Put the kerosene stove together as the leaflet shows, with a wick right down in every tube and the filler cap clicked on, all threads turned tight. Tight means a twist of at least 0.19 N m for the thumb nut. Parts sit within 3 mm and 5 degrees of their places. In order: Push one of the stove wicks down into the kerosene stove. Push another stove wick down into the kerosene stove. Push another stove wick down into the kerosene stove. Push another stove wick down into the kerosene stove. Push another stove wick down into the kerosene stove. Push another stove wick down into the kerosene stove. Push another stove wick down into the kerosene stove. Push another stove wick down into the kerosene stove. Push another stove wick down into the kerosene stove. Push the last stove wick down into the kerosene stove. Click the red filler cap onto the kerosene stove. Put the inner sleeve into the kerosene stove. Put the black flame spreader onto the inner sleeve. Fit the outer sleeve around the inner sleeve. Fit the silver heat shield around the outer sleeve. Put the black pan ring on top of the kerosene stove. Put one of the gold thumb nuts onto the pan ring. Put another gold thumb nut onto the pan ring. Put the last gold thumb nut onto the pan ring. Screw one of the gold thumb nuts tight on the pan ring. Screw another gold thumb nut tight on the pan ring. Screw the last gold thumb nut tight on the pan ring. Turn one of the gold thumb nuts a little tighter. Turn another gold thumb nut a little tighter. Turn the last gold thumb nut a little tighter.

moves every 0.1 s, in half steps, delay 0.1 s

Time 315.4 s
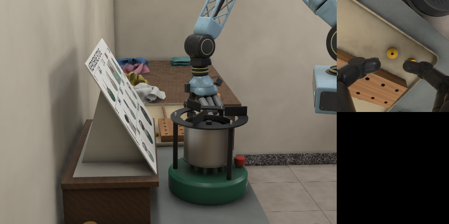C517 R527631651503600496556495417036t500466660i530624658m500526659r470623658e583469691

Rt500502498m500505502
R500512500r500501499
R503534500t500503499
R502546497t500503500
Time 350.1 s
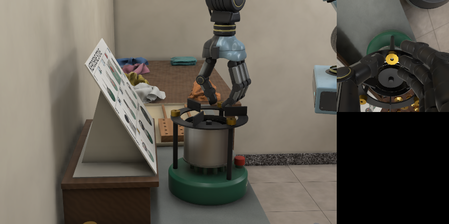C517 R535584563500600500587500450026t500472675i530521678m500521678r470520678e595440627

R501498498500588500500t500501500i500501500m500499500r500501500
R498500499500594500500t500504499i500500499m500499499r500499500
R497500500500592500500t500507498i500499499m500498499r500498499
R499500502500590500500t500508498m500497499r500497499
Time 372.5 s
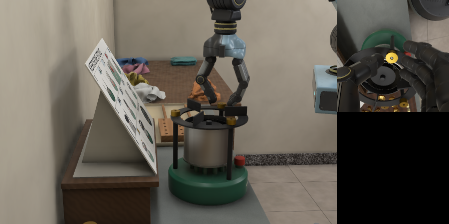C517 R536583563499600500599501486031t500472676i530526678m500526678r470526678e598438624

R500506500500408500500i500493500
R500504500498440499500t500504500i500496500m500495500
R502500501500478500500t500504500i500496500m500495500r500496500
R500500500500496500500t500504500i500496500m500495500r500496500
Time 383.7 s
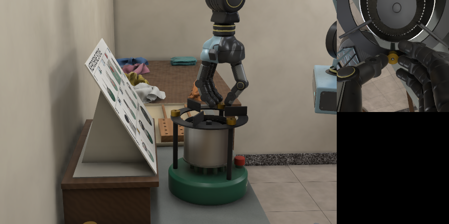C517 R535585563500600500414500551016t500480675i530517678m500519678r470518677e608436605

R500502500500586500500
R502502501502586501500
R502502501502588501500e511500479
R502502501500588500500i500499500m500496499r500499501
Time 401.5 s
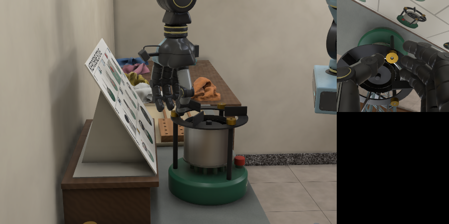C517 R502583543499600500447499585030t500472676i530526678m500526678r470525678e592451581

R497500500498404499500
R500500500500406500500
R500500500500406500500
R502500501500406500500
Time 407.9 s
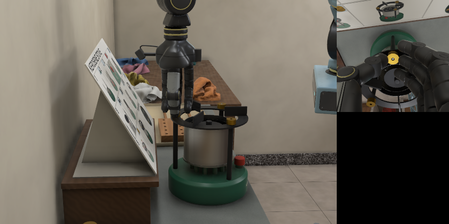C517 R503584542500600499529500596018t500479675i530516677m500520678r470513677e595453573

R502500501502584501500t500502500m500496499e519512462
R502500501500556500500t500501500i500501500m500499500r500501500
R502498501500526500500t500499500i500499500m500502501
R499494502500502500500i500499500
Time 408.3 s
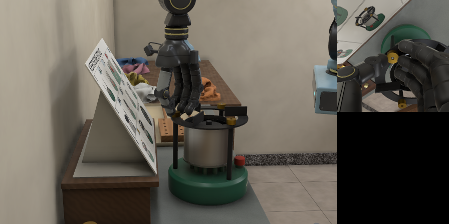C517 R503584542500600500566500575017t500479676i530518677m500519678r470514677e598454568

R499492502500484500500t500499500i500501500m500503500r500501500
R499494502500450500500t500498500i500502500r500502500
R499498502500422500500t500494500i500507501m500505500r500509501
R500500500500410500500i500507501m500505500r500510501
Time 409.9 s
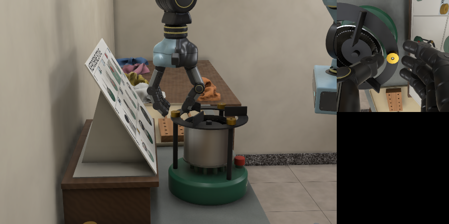C517 R502583542500600500400500499031t500472676i530526678m500527679r470526678e587450589

R501498498500408500500e487500520
R500500500500408500500
R500500500500408500500
R502500501500408497500
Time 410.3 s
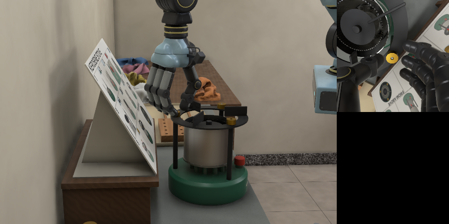C517 R503583542499600500423500436031t500472676i530526678m500527679r470526678e584450594

R500500500500408497500
R500500500500408500500
R502500501500410500500
R503500500500410500500
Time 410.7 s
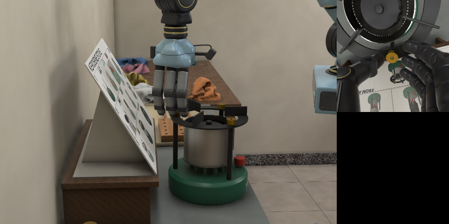C517 R503583542500600500482500402032t500472676i530526678m500527679r470526678e580451600

R500500500498408499500
R502500501498408499500
R502500501500408500500
R502500501500408500500
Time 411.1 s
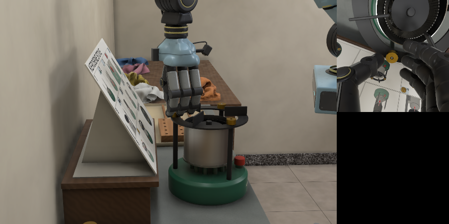C517 R503583542500600500548500412032t500472676i530526678m500527679r470526678e576452606

R500500500500408500500
R499500502500408500500e483510525
R499500502500406500500
R502500501500404500500
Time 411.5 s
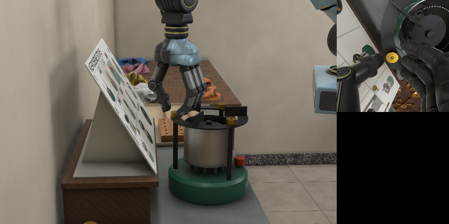C517 R503583542500600500593500464032t500472676i530526678m500527679r470526678e572454612

R500504503500404500500
R500506500500404500500t500502500i500498500m500496499r500498500
R500508500500404497500t500504500i500496500m500494499r500495500
R499506502500416497500t500504500i500496500m500494500
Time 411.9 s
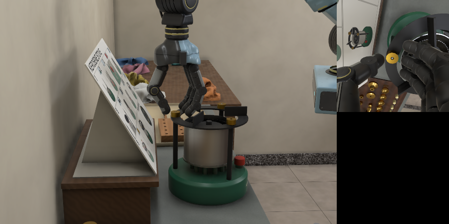C517 R503584542500600500594500535029t500472676i530525678m500525678r470525678e567457619

R499502502500452500500t500504500i500496500m500495500r500495500
Rt500504500i500496500m500496500r500495500
Rt500504500i500496500m500499500
Rt500501500i500499500r500501500
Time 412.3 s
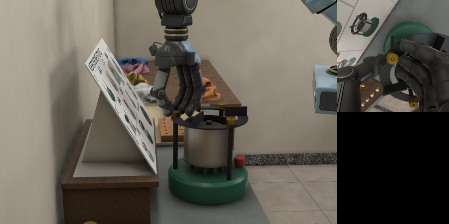C517 R503584542500600500579500561020t500477676i530520678m500520678r470519678e564460624

Rt500502499m500498499r500500499
Rt500505498i500499499m500495498r500498499
R500502500500528500500t500507497i500497499m500494498r500496499
R500500500500568500500
R500500500500592500500
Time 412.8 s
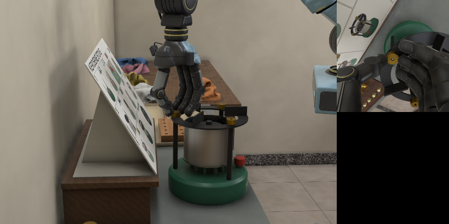C517 R503585543500600500584500555018t500479675i530518677m500520678r470517677e564460623

R500500500499596502500
R502500501500596500500m500494499
R502500501500598500500
R500500500500598500500t500504499m500495499
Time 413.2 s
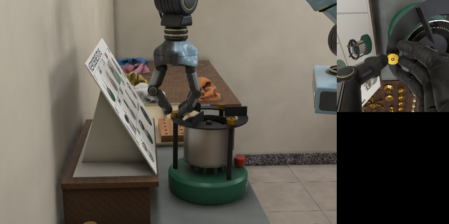C517 R503585542500600500599500488017t500479675i530517677m500520678r470515677e569456616

R501500498502596501500t500502500i500501501m500496499r500502501
R501500498502594501500
R500500500500594500500
R500502500500592500500
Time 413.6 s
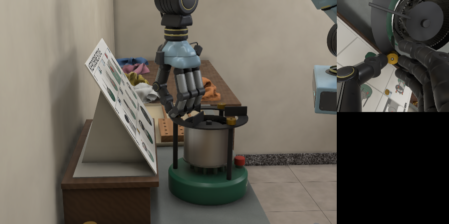C517 R503584542500600500567500425018t500479675i530518678m500519678r470516677e574453609

R500502500500592500500m500496499r500499500
R500502500500592500500
R500502500500592500500
R500502500500592500500
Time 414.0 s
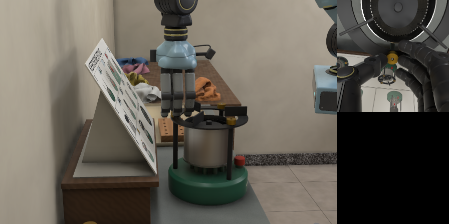C517 R503584542500600500503500400018t500479675i530518678m500519678r470516678e578452603

R500500500500592500500
R500500500500592500500e520496465
R500502500500592500500
R500502500502592501500t500504499i500499499
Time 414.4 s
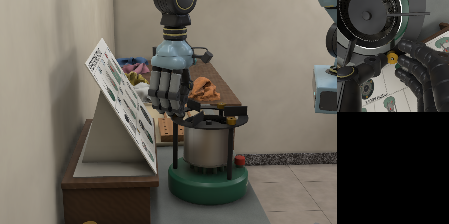C517 R502584542500600500439500421018t500479675i530518678m500519678r470516677e582451596

R500502500502592501500
R500502500499592502500m500495499
R500502500499592502500
R500500500500592500500
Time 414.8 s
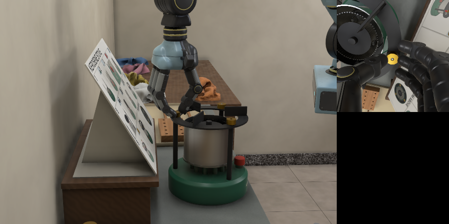C517 R502585542500600500402500478017t500479675i530517677m500519678r470516677e585451590

R500502500502592501500
R499502502502592501500
R499502502500592500500
R500502500500592500500
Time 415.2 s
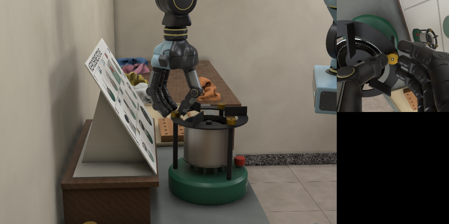C517 R502584543500600500411500545017t500479675i530517677m500519679r470516677e589451584

R502502501502592501500
R502502501502592501500
R500502500500592500500
R500502500500592500500
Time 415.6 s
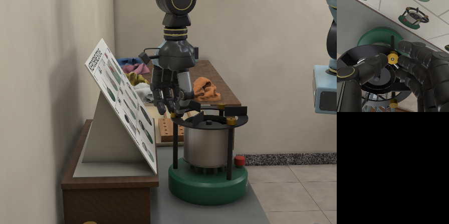C517 R503584543500600500460500592017t500479675i530517677m500519679r470516677e592452578

R502502501502592501500
R502502501502592501500
R502502501500594500500
R502500501500590500500t500502500m500496498e519512462
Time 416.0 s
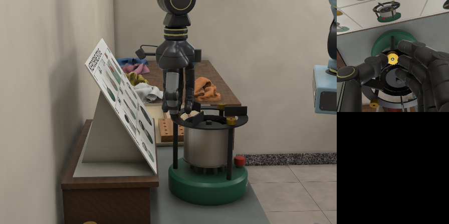C517 R503585543500600500527500596017t500479675i530517677m500519679r470516677e595453572

R500498500502560501500t500501500m500499499
R500498500502528501500t500500499m500501500
R499496502500504500500t500499500i500501500r500501500
R502492501500486500500i500502500m500501500r500502500
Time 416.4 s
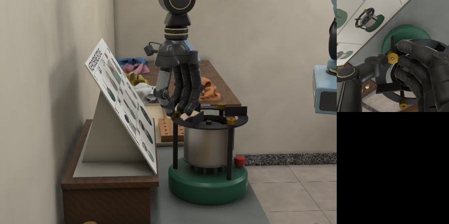C517 R503584543500600500567500574017t500479675i530517677m500520678r470516677e599454566

R500494500500454500500t500498500m500502500
R500498500500424500500t500494500i500506500m500505499r500507500
R498500503501410498500t500493501i500507501m500506500r500508501
R499498502500408500500t500495501r500507501
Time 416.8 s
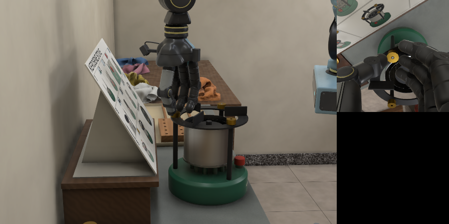C517 R503583543500600500541500591022t500477675i530519677m500522678r470518677e597453570

R500498500498408499500i500504501m500502500r500504500
R500500500498408499500r500502500
R500500500500408500500t500499500
R500500500500408500500
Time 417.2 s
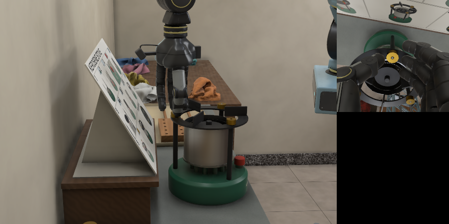C517 R502583543500600500474500597030t500473676i530525678m500526678r470525678e593451577

R500500500500408500500
R499500502498408499500
R500500500498410499500
R500500500500410500500
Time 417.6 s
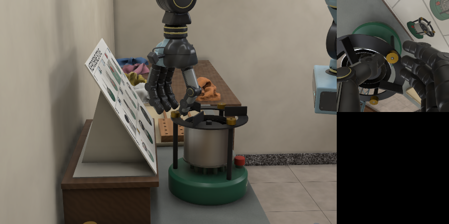C517 R502583543500600500418500558031t500472676i530526678m500526678r470525678e590450583

R501500498500408500500
R501500498501408498500
R500498500501408498500
R500500500498408499500
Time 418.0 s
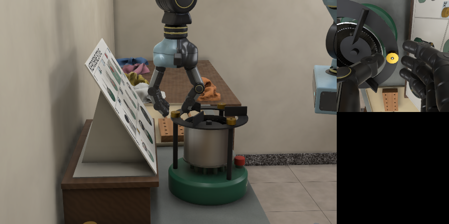C517 R502583542500600500400500493031t500472676i530526678m500526678r470525678e587450589

R500500500498408499500e487500523
R502500501500408500500
R501500498500408500500
R500500500500410500500
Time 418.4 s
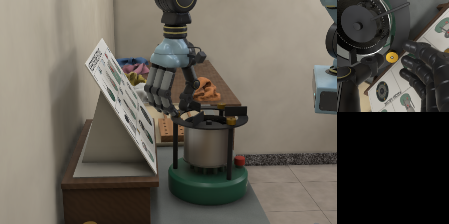C517 R502583542500600500428500431031t500472676i530526678m500526678r470525678e584450594

R499500502498410499500
R503500500500408497500
R502500501500408500500
R500500500500408500500
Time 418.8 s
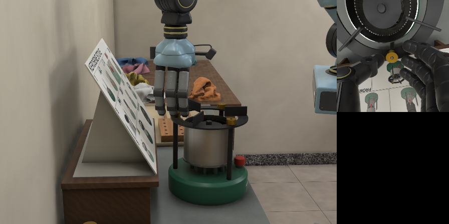C517 R503583542500600500488500401031t500472676i530526678m500526678r470525678e580451601

R502498501500408500500
R500500500500408500500
R502500501500408500500
R502500501500410500500
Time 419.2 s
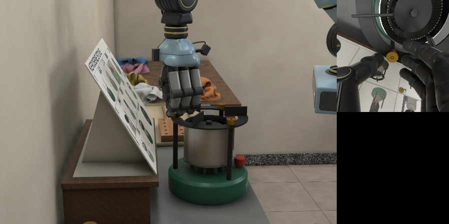C517 R503583542500600500554500416031t500472676i530526678m500526678r470526678e576452607

R500500500500408500500
R500500500498406499500
R499500502500404497500
R500504503501404498500e478514529
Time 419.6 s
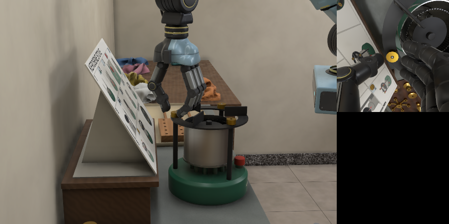C517 R503583542500600500595500470031t500472676i530526678m500526678r470526678e572455614

R500506500500404500500t500503500i500498500m500497500r500498500
R503508500500404500500t500505500i500495500m500495500r500495500
R500506503500414500500t500505500m500495500
R499504502498448499500t500505500i500495500m500495500r500495500
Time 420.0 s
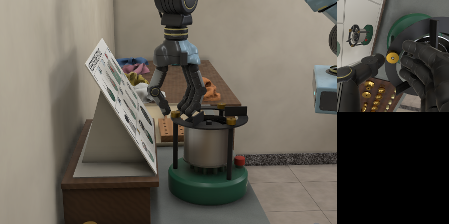C517 R503584542500600500592500540027t500474676i530524678m500524678r470524678e566458620

Rt500505500i500495500m500495500r500495500
R500500500t500502499i500499500m500499500r500499500
Rt500505498i500499499m500497498r500499499
R500500500500508500500t500508497i500499499m500495498r500498499
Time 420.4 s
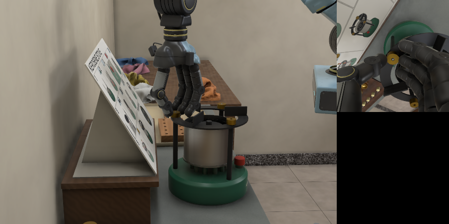C517 R503585543500600500580500560021t500477676i530519678m500521679r470518678e564460623

R501500498500542500500r500498499
R503500500500574500500t500508497i500497499m500493498r500497499
R503500500502588501500
R502500501502590501500
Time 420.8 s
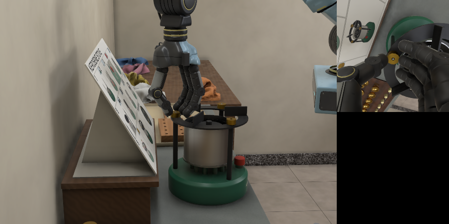C517 R503585542500600500594500535017t500480675i530518677m500520678r470517677e566458620

R502500501500592500500t500502500i500501501m500497500r500501501
R502500501500592500500m500497499
R502500501500590500500
R503502500500590500500t500503499
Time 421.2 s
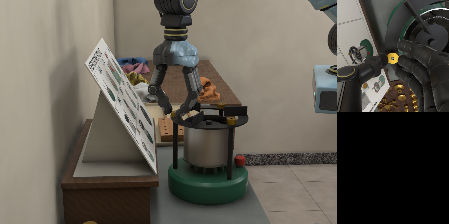C517 R503585542500600500595500469017t500479675i530517677m500520678r470517677e571455613

R503502500500590500500t500504499i500499500m500497499
R500502500500590500500r500499500
R500502500500590500500
R501500498501590498500
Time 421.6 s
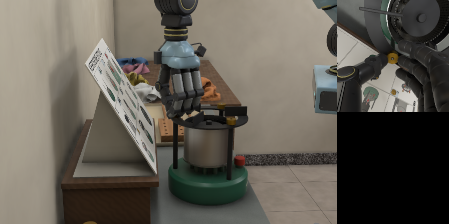C517 R502585542500600500555500416017t500479676i530517678m500519678r470517678e575453607

R501502498501590498500
R501502498500590500500
R503502500500590500500
R501502498500590500500
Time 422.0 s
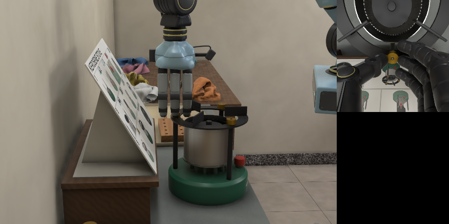C517 R502585542500600500490500400017t500479676i530516677m500519678r470516678e579452601

R501502498500590500500e521496466
R501502498500590500500
R501502498502590501500
R498502499502590501500
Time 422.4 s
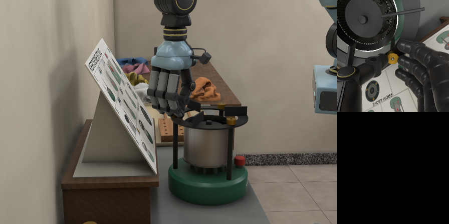C517 R503585542500600500430500428016t500480676i530516677m500519678r470516678e583451594

R501502498499590502500
R500502500499590502500
R500502500500590500500
R498502499500590500500t500504499m500496500
